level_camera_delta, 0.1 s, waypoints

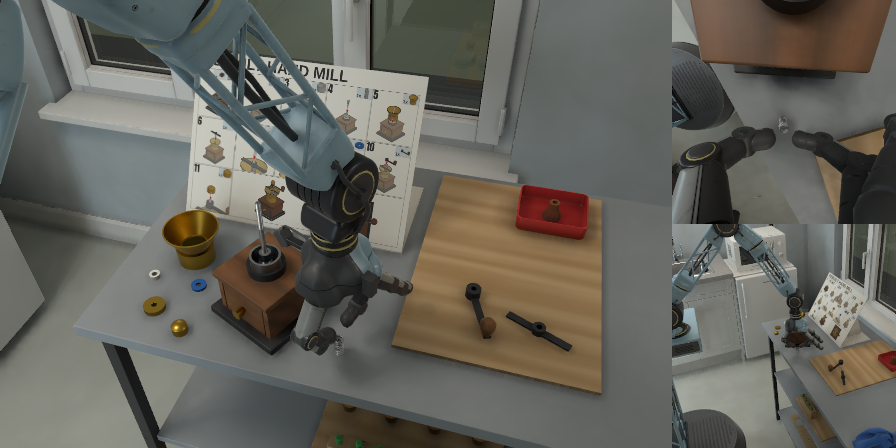R -17 719 584, 0 100 0, 65 0 76, 19, tips 0 -22 158, 30 125 156, 0 20 160, -30 123 159. Base. Camera 769, -2 66 75, 100 3 0

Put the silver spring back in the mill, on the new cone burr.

R500512500500501500499t500501500i500499500m500500501r500503497 B500500500
